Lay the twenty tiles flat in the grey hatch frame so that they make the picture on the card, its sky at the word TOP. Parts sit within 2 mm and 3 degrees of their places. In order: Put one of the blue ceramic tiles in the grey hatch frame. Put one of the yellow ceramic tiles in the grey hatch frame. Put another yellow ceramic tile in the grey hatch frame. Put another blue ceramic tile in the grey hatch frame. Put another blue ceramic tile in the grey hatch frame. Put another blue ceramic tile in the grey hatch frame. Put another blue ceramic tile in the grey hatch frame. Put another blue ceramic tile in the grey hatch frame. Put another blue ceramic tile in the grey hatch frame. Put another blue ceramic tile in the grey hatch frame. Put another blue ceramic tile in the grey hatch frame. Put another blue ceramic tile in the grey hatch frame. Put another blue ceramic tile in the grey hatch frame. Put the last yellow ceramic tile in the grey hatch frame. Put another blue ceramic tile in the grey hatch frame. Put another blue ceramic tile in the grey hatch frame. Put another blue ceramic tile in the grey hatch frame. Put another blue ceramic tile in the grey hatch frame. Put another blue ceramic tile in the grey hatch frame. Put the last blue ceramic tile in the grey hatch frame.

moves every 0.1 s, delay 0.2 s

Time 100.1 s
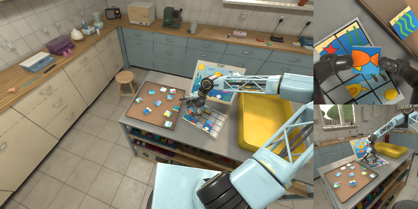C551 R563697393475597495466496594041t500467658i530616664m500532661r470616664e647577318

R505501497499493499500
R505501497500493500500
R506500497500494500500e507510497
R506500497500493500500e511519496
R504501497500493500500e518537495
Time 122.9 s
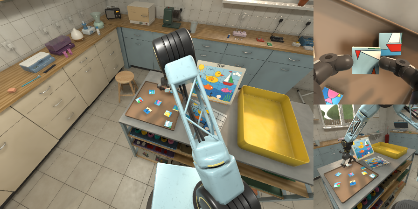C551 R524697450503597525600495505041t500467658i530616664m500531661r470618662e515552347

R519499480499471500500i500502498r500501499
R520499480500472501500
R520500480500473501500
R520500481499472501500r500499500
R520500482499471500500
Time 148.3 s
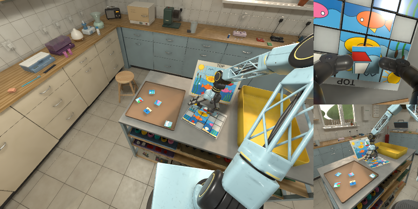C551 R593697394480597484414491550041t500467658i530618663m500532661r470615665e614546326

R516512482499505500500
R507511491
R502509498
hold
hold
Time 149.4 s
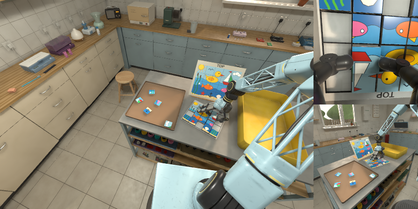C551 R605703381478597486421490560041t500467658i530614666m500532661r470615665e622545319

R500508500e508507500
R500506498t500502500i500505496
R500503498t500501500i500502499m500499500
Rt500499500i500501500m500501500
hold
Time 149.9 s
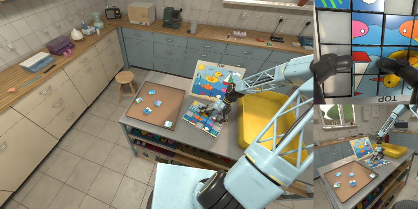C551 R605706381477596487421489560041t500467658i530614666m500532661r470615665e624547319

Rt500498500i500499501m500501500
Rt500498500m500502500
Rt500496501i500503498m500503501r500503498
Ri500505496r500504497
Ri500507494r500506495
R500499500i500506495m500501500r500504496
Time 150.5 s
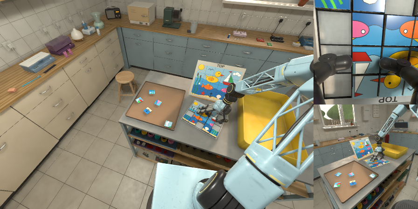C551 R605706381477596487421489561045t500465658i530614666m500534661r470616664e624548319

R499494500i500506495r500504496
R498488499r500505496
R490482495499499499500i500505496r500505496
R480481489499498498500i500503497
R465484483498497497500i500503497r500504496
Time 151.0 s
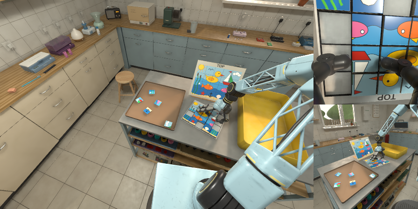C551 R605704380477596488421489561049t500463659i530621661m500535661r470619662e623546318

R453490476497497497500i500502498
R445495472497496496500
R442498470497495496500
R440499468496495496500
R440500469496496496500
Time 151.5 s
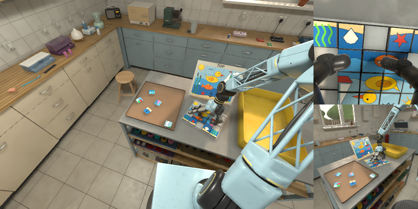C551 R585697370483597483418495557049t500463659i530624657m500535661r470624657e608534317

R443500471497496496500
R448500472497496496500
R458502477498497497500
R468504483498497498500
R481507490
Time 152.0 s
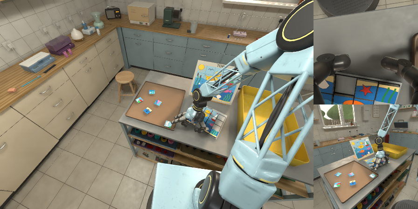C551 R554697354493597477414506550049t500463659i530624657m500535661r470624657e585527323

R491509495
R497506498
hold
hold
hold
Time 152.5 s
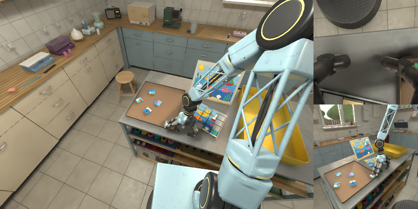C551 R545700349496597475412508547049t500463659i530624657m500535661r470624657e577528327

hold
hold
R500506500
R500511500
R500510501
R500505500
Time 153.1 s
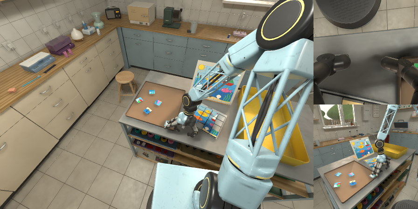C551 R545701349495597475412508548049t500463659i530624657m500535661r470624657e577529329

R498501500
R495501502
R491501503
R490500503r500499501
R492500503
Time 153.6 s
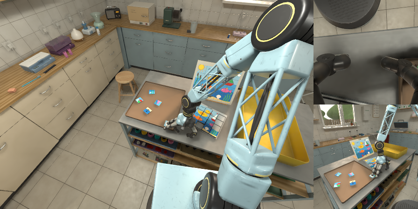C551 R544704350495597475412507548049t500463659i530624657m500535661r470625656e577531331

R495500502
R497496500r500499501
R498492500
R495488504500499500500
R490486510501498501500
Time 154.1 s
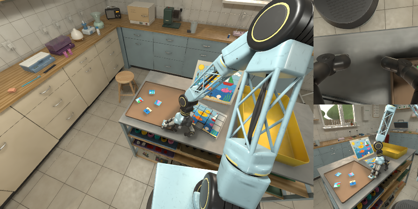C551 R540703351495597475412508548049t500463659i530624657m500535661r470625657e575531331

R480489519501497503500
R471493526501495504500r500501500e501508509
R466498531502494505500e500513516
R465501532502495505500e498515519
R470505527502496504500
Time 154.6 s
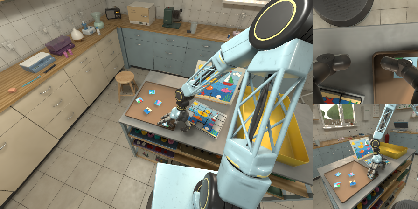C551 R532697359493597477410504543049t500463659i530624657m500535661r470625657e574530331

R478508520502497504500
R486510512501498503500
R493511506
R497508502
hold
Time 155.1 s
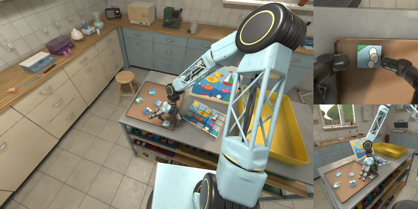C551 R518700371488597478407497536049t500463659i530624657m500535661r470624658e573538340

hold
hold
hold
hold
R499506501501499500500
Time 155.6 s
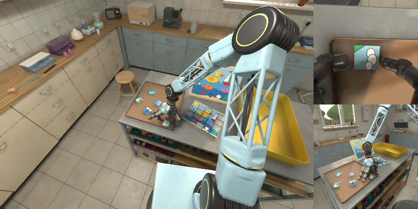C551 R517702372488597478407496536049t500463659i530624657m500535661r470624658e572540342

R498511501
R498511501
R500507500t500501499m500498499
R500504500t500505499m500495499
hold
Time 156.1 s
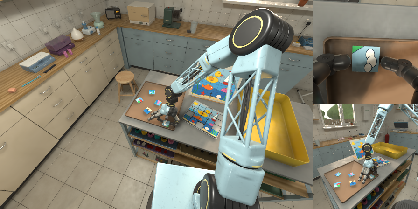C551 R517706372488597479407496535049t500463659i530624657m500535661r470624658e571542344

hold
Rm500496499
Rt500503499m500499499
Ri500497503m500497499r500499501
Ri500495504r500498502
Ri500495505m500497499r500497502
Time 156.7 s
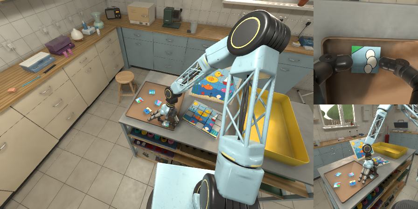C551 R516707372488597479407496535041t500467658i530624657m500531660r470624658e571542345

Rr500497502
R500495500i500496503
R502489500500501500500i500498501r500496503
R508481500500504500500
R518478502500509501500i500499501r500496503
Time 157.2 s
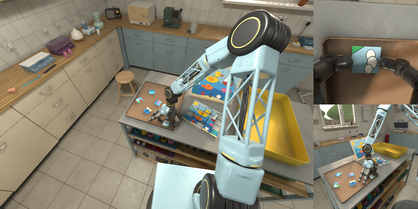C551 R516706372488597479407496535041t500467658i530619662m500532660r470620661e571542344

R536482504500517501500
R552488506499525500500
R562494507499530500500
R567498507500533500500
R570500507500534500500
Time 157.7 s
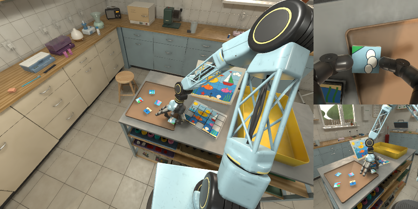C551 R531697374483597483418496557041t500467658i530616664m500532660r470616664e580534333

R569500507500534500500
R569501508500534500500
R568500508500533500500
R569500507500533500500
R569500507500534499500
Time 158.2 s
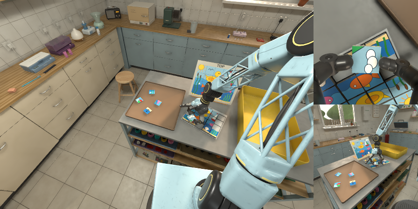C551 R568697378476597496469496595041t500467658i530616664m500532660r470616664e598531321

R568500508500534499500
R566500507501533499500
R561502507501530499500
R554504505500526500500
R540509505500520500500
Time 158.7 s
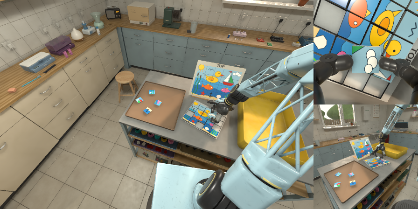C551 R605697382478597511531496595041t500467658i530616664m500532660r470616664e609532313

R526513503501513499500
R511513501501506499500
R502509501500502499500
R500504501
hold
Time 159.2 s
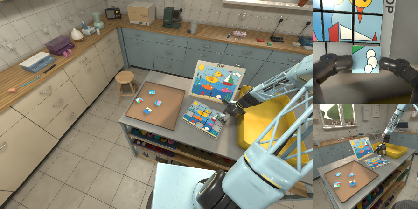C551 R624702384482597518560496580041t500467658i530616664m500532660r470616664e616537313

hold
R500504500
R500508500
R499508500
R498506499m500498499
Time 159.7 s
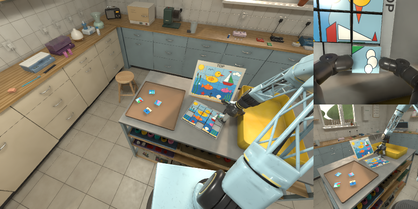C551 R624704384483597518561496579041t500467658i530616664m500532660r470616664e616538315

Rt500501500m500499500
R499501500t500499500m500501500
hold
Rt500498500m500501500
Rt500496500i500502498m500503500r500503498
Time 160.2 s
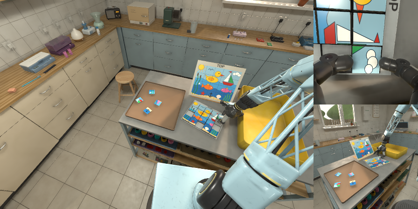C551 R623707384483597518561496579042t500467658i530616664m500532661r470616664e617539316

Rt500496501i500505496m500503501r500506496
Ri500507494r500507495
Ri500506495r500505496
R500499500i500504496
R500494500r500502498
R498488501
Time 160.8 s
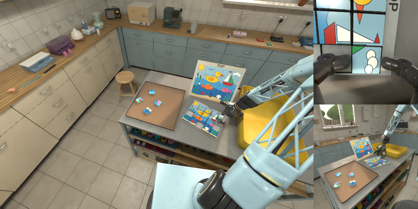C551 R623707384483597518561496579049t500463659i530622659m500535661r470623659e617539316

R491483504500501500500i500501499
R482481509500503500500r500502498
R468484516500507500500r500503497
R456489522500509500500i500501500e467490513
R450494526500509500500e466494518
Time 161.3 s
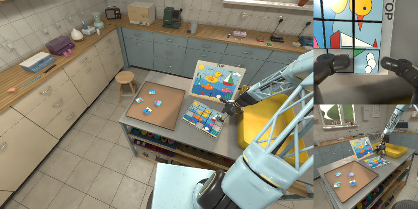C551 R620700386484597519562495578049t500463659i530624657m500535661r470622659e611535315

R449498527500509500500e466497520
R447500527500510500500e468500520
R444500529500511500500e469501520
R441499530500511500500e467503520
R441500531500512499500e464504520
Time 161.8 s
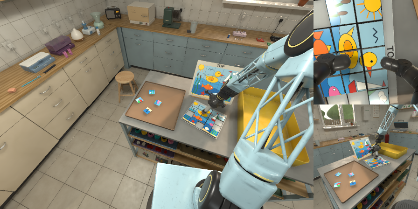C551 R594697400487597521575496566049t500463659i530625657m500535661r470622659e594532324

R441500530500512500500e462505520
R440500530500512500500e460506520
R440500530501511500500e460508519
R441500530501511500500e462510518
R444499529500511500500e463511517
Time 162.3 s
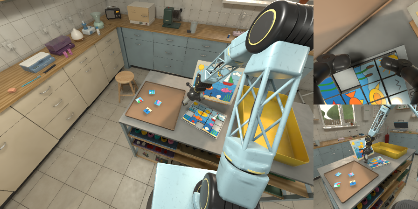C551 R563697417492597522588496548049t500463659i530625657m500535661r470622659e574534336

R447500528500511500500e459511515
R447500527501511500500e454512513
R446500527501511500500
R444499529501510500500
R443500530501511499500
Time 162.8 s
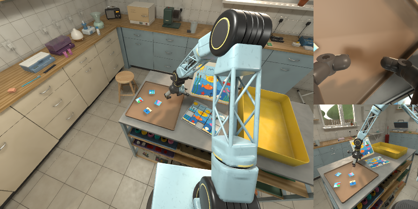C551 R533697432497597524596496529049t500463659i530625657m500535661r470622659e553541345

R443500530501511499500
R445500528501510500500e458524510
R452502525501509500500e465525510
R462506520501508500500
R471510514501505500500
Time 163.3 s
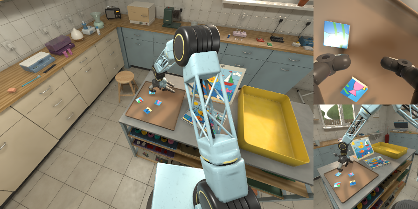C551 R503697449502597524600496508049t500463659i530625657m500535661r470622659e527551351

R484513508501503500500
R494511504
R499506501
hold
hold
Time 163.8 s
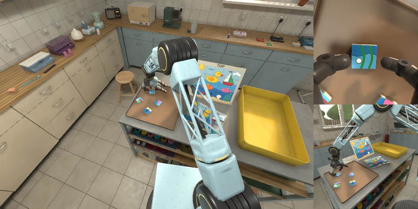C551 R489702456505597524600495499049t500463659i530625657m500535661r470622659e516562354

hold
R500506499
R499511499
R499511499
R500508500t500501499m500498499r500503498
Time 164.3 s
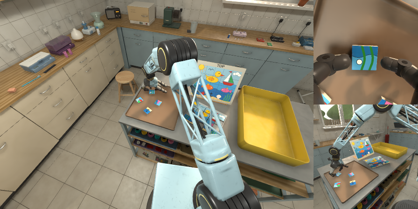C551 R489703456505597524600495499049t500463659i530625657m500535661r470622659e516562355

Rt500505499m500495499
R500502500
hold
Rm500496499
Rt500503499i500499501m500497499r500499501
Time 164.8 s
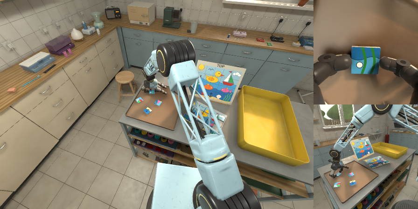C551 R489707456505597524600495499043t500466658i530625657m500532661r470624657e515565356

Rt500503499i500497502r500496504
Ri500496503r500494505
Ri500497503r500494505
R500499500i500495504r500497502
R500495500i500495504r500497502
R501489499
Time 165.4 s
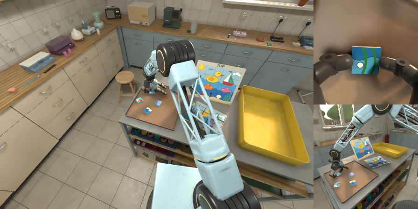C551 R489707456505597524600495499041t500467658i530621660m500531661r470619662e515565356

R505483496500496501500
R511479492500491501500
R521481485499482501500
R528486478499475501500
R532492476499472501500
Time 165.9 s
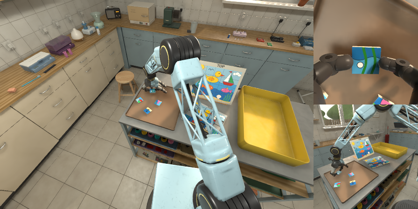C551 R491701454502597525600496506041t500467658i530616664m500532661r470616664e519559353

R531496477499472501500e551483497
R531499477499472501500e546487496
R531500477499472501500e544490496
R531500477499472502500e544493495
R531500477498472502500e542495495
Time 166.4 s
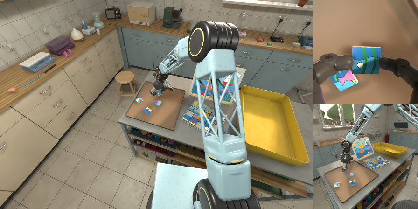C551 R507697441490597522585497553041t500467658i530616664m500532661r470616664e544548350

R531500477498472501500e540497495
R531500477498472501500e544499495
R532501476498471501500e548503496
R534500476498470501500e550505494
R536500473498468500500e550506493
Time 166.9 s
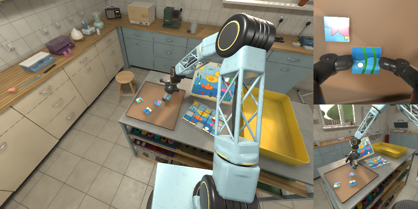C551 R523697429480597513546498589041t500467658i530616664m500532661r470616664e566544347

R538500472498466500500e548507491
R539500471498464500500
R539501470497464500500
R538501471497464500500
R538501471498464499500
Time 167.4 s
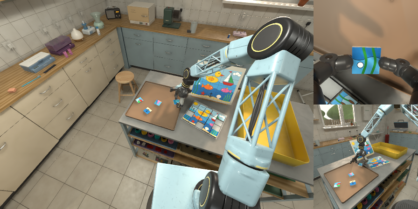C551 R542697413477597497485500599041t500467658i530616664m500532661r470616664e590546342

R535502473498467499500
R530505476498472499500
R523509482499479499500
R516512487499485499500
R509511493499491499500e507509504
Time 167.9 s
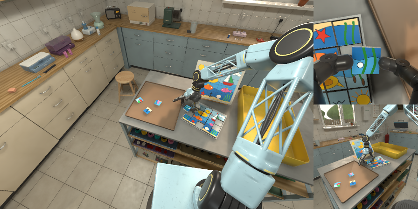C551 R560697398485597482430502571041t500467658i530616664m500532661r470616664e605548336

R503509498
R501505500
hold
hold
hold
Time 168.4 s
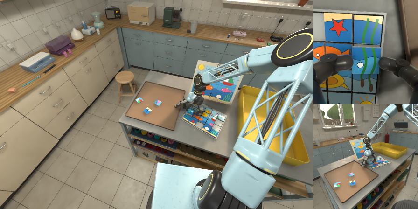C551 R565703394488597479420503560041t500467658i530616664m500532661r470616664e608552337

R500504500
R500508500500501500500
R499508500
R498505500t500502500m500497499
R499503500t500501500m500499500
Rt500499500m500501500
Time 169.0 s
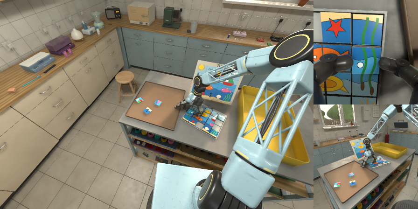C551 R565705394488597479421504561041t500467658i530616664m500532661r470616664e608553338

hold
R499501500500500500500t500498500m500502500
Rm500502500
Rt500496500m500504501
Rt500495500m500503501
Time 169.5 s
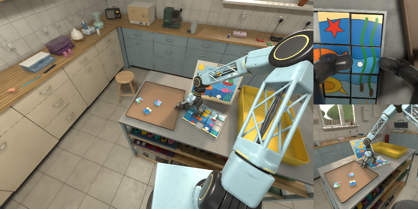C551 R565706395488597480421502561043t500466658i530616664m500532661r470617663e608553339

R500500499
Rt500496500
R500495500t500497501
R498489500
R492484501500505500500t500500501i500502499r500501499
